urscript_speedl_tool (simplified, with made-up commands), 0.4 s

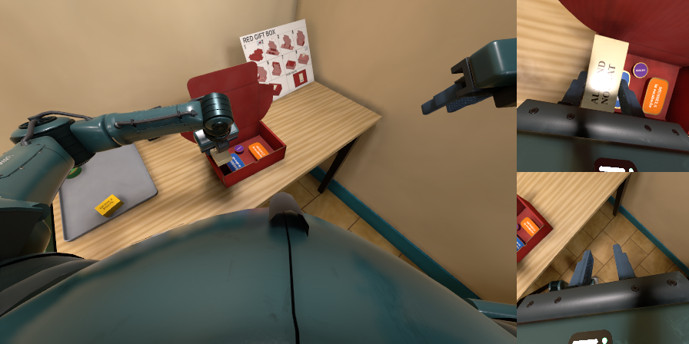R 335 185 280, 6 88 47, 100 -8 3, 33. L -137 410 388, -24 90 36, 84 1 54, 49. Base. Head 7 55. Camera 533, 0 81 58, 100 0 0

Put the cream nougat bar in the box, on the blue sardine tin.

right: speedl(in_tool([0.000, 0.000, 0.000, 0.00, 0.00, 0.00]), a=5)
right: rq_move(177)
left: speedl(in_tool([0.002, 0.107, 0.010, 0.00, 0.00, 0.00]), a=5)
left: rq_move(162)
set_base([0.000, 0.000, 0.000])
set_head([0.00, 0.00])
